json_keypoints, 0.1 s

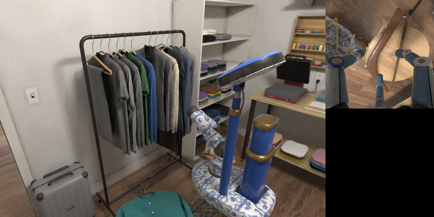R 313 -299 559, 0 1 -100, 6 -100 -1, 80, tips 0 -48 147, 42 24 146, -42 24 147. Camera -485 1014 1633, 68 -61 -41, -67 -74 -1
{"arm": {"points": [313.6, -299.5, 679.3, 310.5, -248.5, 559.7, 316.1, -348.8, 558.9], "thumb": [0.0, -47.8, 146.8], "index": [42.2, 24.2, 146.3], "middle": [-41.7, 24.2, 146.6]}}

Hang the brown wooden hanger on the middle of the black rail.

{"arm": {"points": [322.7, -299.9, 659.1, 321.1, -249.3, 539.3, 325.8, -349.2, 538.8], "thumb": [0.0, -47.7, 146.8], "index": [42.0, 24.0, 146.3], "middle": [-41.5, 24.1, 146.6]}}
